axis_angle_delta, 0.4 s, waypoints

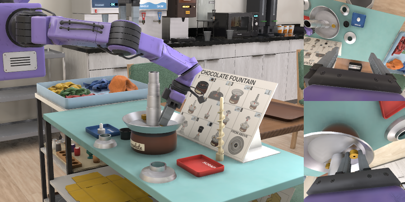R 495 -327 122, -38 21 -90, -49 -87 0, 25. L 533 -11 463, 0 0 -100, 0 100 0, 94. Base. Camera -310 -1543 537, 51 83 -23, 85 -53 0

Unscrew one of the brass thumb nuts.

right position: 0.2 0.0 -0.2; rotation: 0.01 -0.05 -1.00 14.8; gripper: 3.6
left position: 0.1 0.0 0.0; rotation: -0.30 0.85 0.43 0.1
base: 0.0 0.0 0.0
